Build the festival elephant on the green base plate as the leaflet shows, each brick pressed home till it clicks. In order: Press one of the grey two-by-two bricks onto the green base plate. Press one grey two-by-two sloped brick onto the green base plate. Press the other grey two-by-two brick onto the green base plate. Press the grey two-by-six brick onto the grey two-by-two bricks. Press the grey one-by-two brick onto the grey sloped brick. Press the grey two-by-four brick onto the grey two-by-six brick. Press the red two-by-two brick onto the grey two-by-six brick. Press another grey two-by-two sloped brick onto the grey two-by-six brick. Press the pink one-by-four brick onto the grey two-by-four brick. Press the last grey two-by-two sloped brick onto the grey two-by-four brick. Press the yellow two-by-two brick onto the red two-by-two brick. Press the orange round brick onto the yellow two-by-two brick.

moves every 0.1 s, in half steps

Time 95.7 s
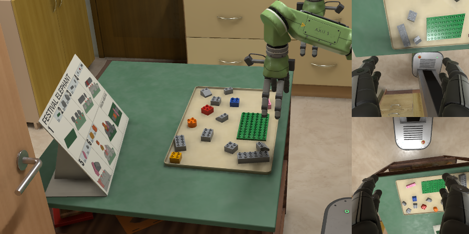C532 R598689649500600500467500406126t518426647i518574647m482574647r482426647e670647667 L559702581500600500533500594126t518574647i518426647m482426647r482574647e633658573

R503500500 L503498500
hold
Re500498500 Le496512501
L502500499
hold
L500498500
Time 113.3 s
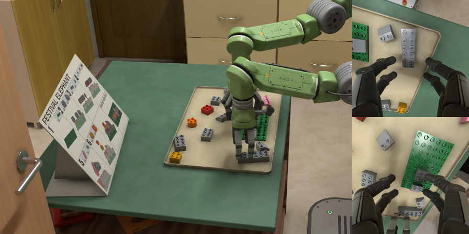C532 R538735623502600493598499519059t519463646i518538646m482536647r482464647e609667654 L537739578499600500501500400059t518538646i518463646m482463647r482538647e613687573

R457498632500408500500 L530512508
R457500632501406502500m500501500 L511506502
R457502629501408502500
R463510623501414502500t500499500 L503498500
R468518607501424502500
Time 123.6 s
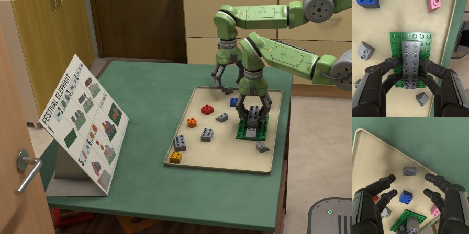C532 R534740681502600494594500533059t518462646i518538646m482537646r482463646e607667675 L548741627500600502597501477024t518520645i518480645m482480645r482521645e611681583

hold
hold
R498516501t500505500i500495500m500495500r500505500 L504514499t500485495i500521492m500521492r500478492
R498532501t500511500i500489500m500489500r500511500 L504502499t500499500i500501500m500501500r500499500
R498532501t500512500i500488500m500488500r500512500 L503500498t500501500i500499500m500499500r500501500
R500520500t500512500i500488500m500488500r500512500 L503498498t500502500r500501500
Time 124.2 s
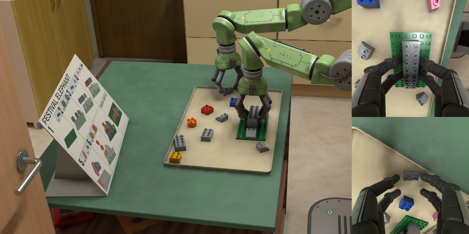C532 R533745682503600494594499533039t518473646i518528646m482527647r482472646e606668675 L548741627501600501597500477029t518523646i518478645m482478646r482523646e611681583

R503508500t500512500i500488500m500488500r500512500 Lt500501500i500499500m500499500r500501500
R503500498501502502500t500511500i500489500m500488500r500511500 L504494499t500502500i500498500m500498500r500501500
R505488489t500504498i500493498m500493498r500507498 L503488498t500509500i500490500m500489500r500509500
R506476474500504500500t500515493i500477490m500480491r500520491 L498478494498504501500t500515501i500484501m500483501r500515501
R508446443500512500500t500525487i500462479m500469481r500531482 L484466477496516501500t500519501i500480501m500480501r500519501
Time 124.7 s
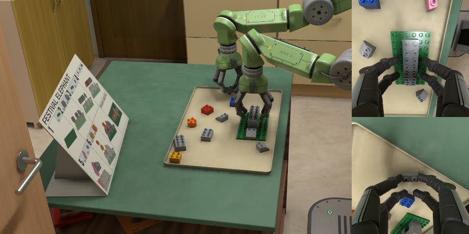C532 R534743678502600494595500531026t518479646i518521646m482508642r482491642e608668674 L548738626500600500597500475051t518534646i518467646m482466646r482533646e612680582

R513420409500520500500t500529485i500460477m500469480r500531481 L467458457492532503500t500519501i500480501m500480501r500520501
R518408384500524500500t500531485i500458477m500476485r500524486 L447470430487552507500t500516500i500483500m500483500r500517500
R520414370500528500500i500459477 L432486409483568510500
R519438366499528498500 L424496394481576514500
R519466366499528498500 L421498394482578516500
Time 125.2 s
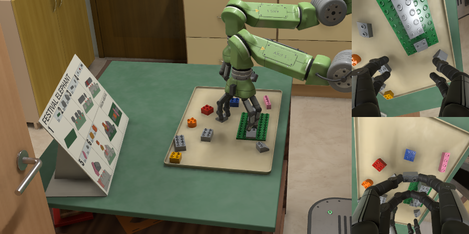C532 R538724648500600494600500509025t518480646i518521646m482505640r482495641e614666664 L532733605490599491571500430090t518553647i518447647m482447647r482553647e608681581

R520488367499528498500 L423502393484578519500
R519498368499528498500 L424500394486576522500i500499500r500501500
R519512368499528498500 L429500398489572523500
R521528374498528501500 L436498411492564520500
R517554397498522501500 L455498437496546515500
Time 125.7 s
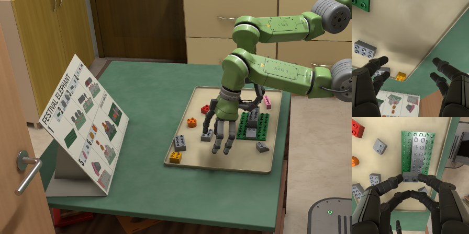C532 R542727615499600495599500484025t518480646i518521646m482505640r482495641e613668653 L513733580469595495517500401091t518553647i518447647m482447647r482553647e608685575

R512570425498516501500 L477498465497526510500
R508562460498510501500 L492500489497510507500
R505540487 L499498498
hold
R502504503
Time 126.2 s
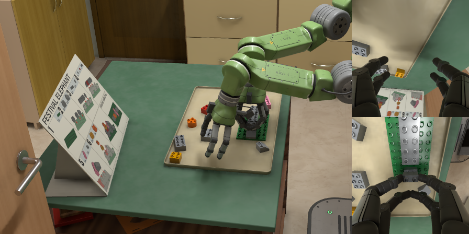C532 R543738607498600494598500478025t518480646i518521646m482505640r482495641e612671648 L511733577466594496509500400091t518553647i518447647m482447647r482553647e609685574

hold
hold
hold
hold
R502500503 L502498503
hold
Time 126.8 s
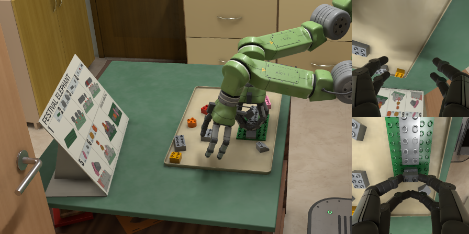C532 R543738607498600494598500478025t518480646i518521646m482505640r482495641e612671648 L511733577466594496510500400091t518553647i518447647m482447647r482553647e609685574

L502498503
hold
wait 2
R502500503499500498500
R503502505
R503504505
